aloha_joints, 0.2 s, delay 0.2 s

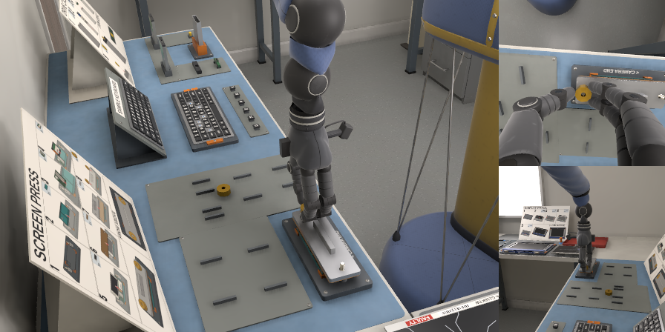R joints 99 4 -110 88 -71 10 97, 752 151 55, 0 0 -100, 23 97 0, 22, tips 0 -23 176, 15 20 177, -15 23 178. Torso joints 687. Camera 1212 802 703, -38 -73 -57, -86 50 -7
[1.731, 0.071, -1.923, 1.536, -1.236, 0.170, 1.698, 0.15, 0.000, -0.023, 0.176, 0.015, 0.020, 0.177, -0.015, 0.023, 0.178, 0.687]

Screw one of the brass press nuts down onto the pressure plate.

[1.787, 0.061, -1.970, 1.552, -1.190, 0.221, 1.727, 0.15, 0.000, -0.024, 0.175, 0.015, 0.021, 0.177, -0.015, 0.022, 0.177, 0.687]
